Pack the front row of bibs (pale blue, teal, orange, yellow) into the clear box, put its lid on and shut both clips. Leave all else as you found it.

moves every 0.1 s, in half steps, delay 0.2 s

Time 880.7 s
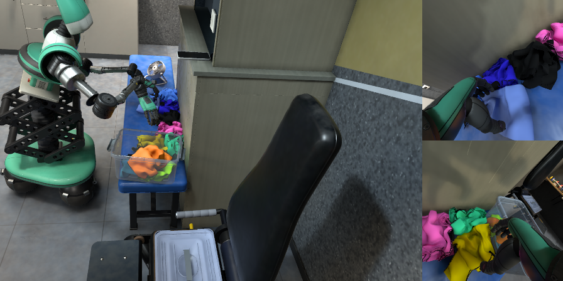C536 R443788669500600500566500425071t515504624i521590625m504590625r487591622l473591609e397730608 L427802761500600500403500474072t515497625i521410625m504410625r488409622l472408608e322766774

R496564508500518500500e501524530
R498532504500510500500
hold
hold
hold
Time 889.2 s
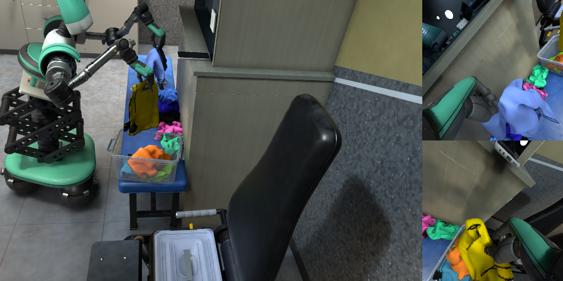C536 R442705616500600500600500491001t519535625i521552626m508550625r488545620l472586610e356693570 L442704732500600501404500530000t515464625i521450625m505450626r487452622l473451609e371713778

L500500502500502500500
hold
hold
hold
hold
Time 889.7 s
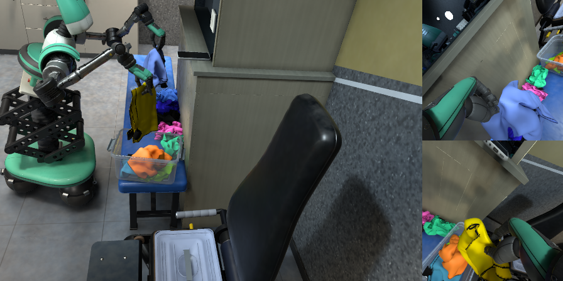C536 R442704609501600500600499496001t519535625i521552626m508550625r488545620l472586610e353693569 L442704732500600501405500530000t515464625i521450625m505450626r487452622l473451609e371713778

hold
R498502502
hold
hold
hold
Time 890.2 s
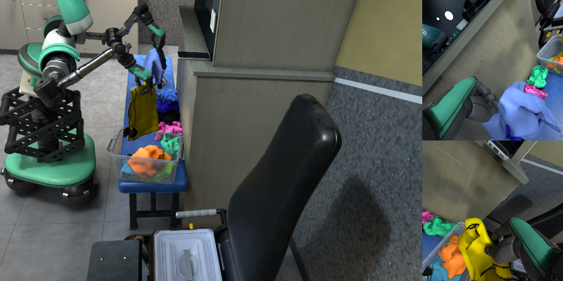C536 R442705610501600500600499496001t519535625i521552626m508550625r488545620l472586610e353693569 L442704732500600501405500530000t515464625i521450625m505450626r487452622l473451609e371713778

hold
hold
hold
hold
hold
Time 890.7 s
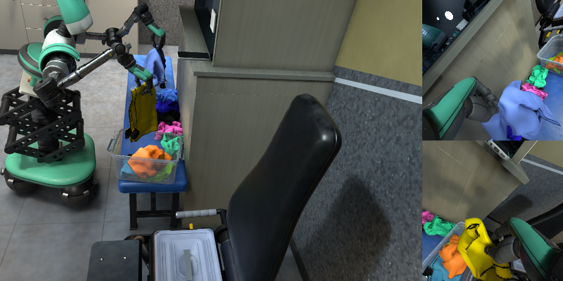C536 R442705610501600500600499496001t519535625i521552626m508550625r488545620l472586610e353693569 L442704732500600501405500530000t515464625i521450625m505450626r487452622l473451609e371713778

hold
hold
hold
hold
hold
